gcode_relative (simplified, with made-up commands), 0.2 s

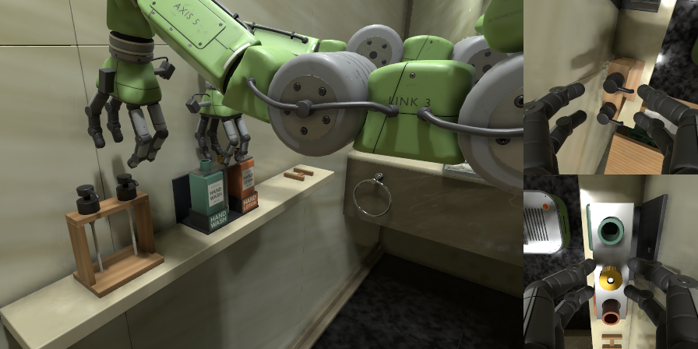R 600 -7 155, 0 0 -100, 100 3 0, 35, tips 18 -24 147, 18 27 147, -18 24 147, -18 -29 147. L 586 234 232, 31 2 -95, -94 -15 -31, 59, tips 18 37 146, 18 -38 147, -18 -37 147, -18 37 146. Base. Camera 67 532 386, 58 -74 -35, -79 -61 -1

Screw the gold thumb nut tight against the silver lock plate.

T1 G91 G1 X0.6 Y0.0 Z-0.4 A0.0 B0.0 C21.6 S31.3
T1 M100 (index) 0.0 -0.9 0.2
T2 G91 G1 X0.4 Y0.1 Z-0.2 A0.0 B0.0 C0.0 S58.8
